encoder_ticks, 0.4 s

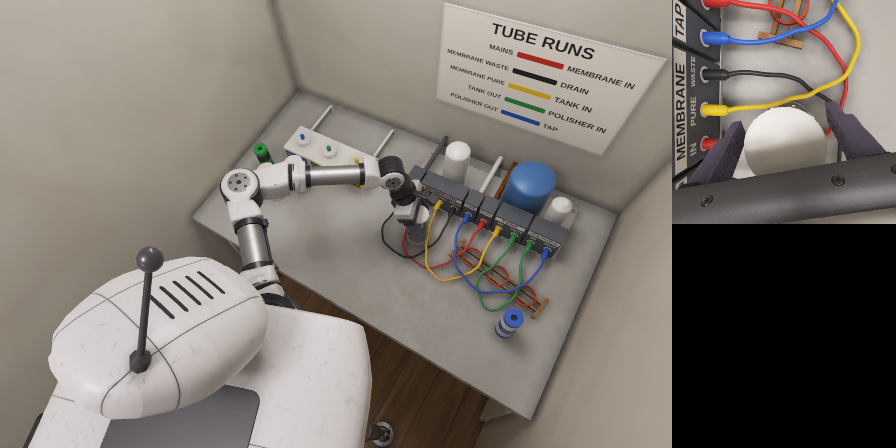R joints -34 96 98 109 78 61 25, 674 -244 927, -5 -36 -93, -99 12 1, 81. Torso joints 680. Base. Camera 105 -271 1993, 43 22 -87, 20 -97 -15
1663,3139,3163,3291,2930,2740,2335,81,680,0,0,2048

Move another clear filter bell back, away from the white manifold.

1655,3179,3103,3290,2873,2786,2336,81,680,0,0,2048
